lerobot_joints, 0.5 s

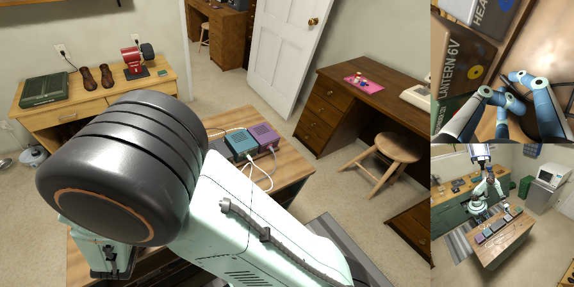R joints -53 34 125 -103 41 -28, 377 311 884, 66 -5 -75, -75 3 -66, 31, tips 0 29 102, 18 11 147, -18 10 147. Torso joints 278. Base. Camera 43 176 1527, 60 -28 -75, -43 -90 0
{"j1.pos": -53.2, "j2.pos": 34.2, "j3.pos": 124.5, "j4.pos": -103.0, "j5.pos": 40.5, "j6.pos": -28.5, "grip.pos": 22, "thumb_x.pos": 0.0, "thumb_y.pos": 28.7, "thumb_z.pos": 102.2, "index_x.pos": 18.0, "index_y.pos": 10.6, "index_z.pos": 146.9, "middle_x.pos": -18.0, "middle_y.pos": 10.2, "middle_z.pos": 146.6, "t1.pos": 278.4, "forward.pos": 0.0, "left.pos": 0.0, "turn_left.pos": 0.0}

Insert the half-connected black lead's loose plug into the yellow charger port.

{"j1.pos": -53.0, "j2.pos": 35.3, "j3.pos": 124.4, "j4.pos": -104.4, "j5.pos": 40.7, "j6.pos": -26.9, "grip.pos": 22, "thumb_x.pos": 0.0, "thumb_y.pos": 28.8, "thumb_z.pos": 102.2, "index_x.pos": 17.9, "index_y.pos": 10.1, "index_z.pos": 147.0, "middle_x.pos": -17.5, "middle_y.pos": 10.2, "middle_z.pos": 146.4, "t1.pos": 278.4, "forward.pos": 0.0, "left.pos": 0.2, "turn_left.pos": 0.0}
